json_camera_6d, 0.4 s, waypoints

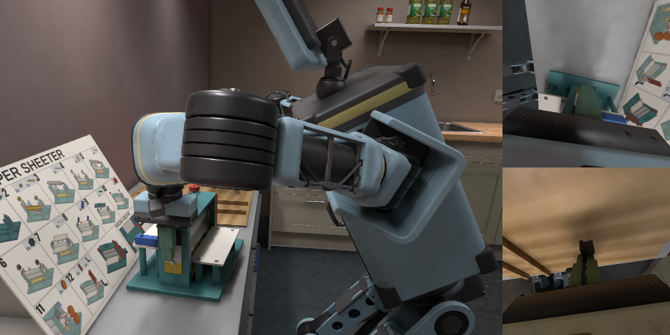R -98 45 1360, 40 91 14, 11 -20 97, 5. L -165 171 699, -2 96 28, -99 -7 16, 0. Base. Camera 471, 3 -96 -27
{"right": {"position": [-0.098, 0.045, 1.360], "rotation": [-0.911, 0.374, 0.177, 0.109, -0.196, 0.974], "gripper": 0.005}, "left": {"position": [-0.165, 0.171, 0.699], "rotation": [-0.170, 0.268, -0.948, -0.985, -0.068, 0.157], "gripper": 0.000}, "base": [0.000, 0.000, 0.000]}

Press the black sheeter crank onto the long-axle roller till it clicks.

{"right": {"position": [-0.101, 0.052, 1.311], "rotation": [-0.834, 0.501, -0.229, -0.254, 0.018, 0.967], "gripper": 0.000}, "left": {"position": [-0.165, 0.171, 0.699], "rotation": [-0.170, 0.268, -0.948, -0.985, -0.068, 0.157], "gripper": 0.000}, "base": [0.000, 0.000, 0.000]}
